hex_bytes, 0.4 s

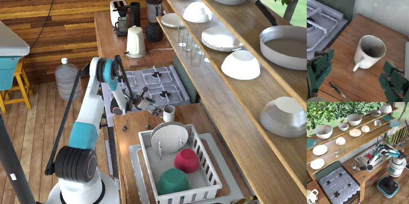R 22 1231 1479, 71 63 31, 45 -5 -89, 102. Camera 1334, 0 62 78, 100 0 0

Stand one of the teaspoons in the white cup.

77870E73E9BD6815607BB
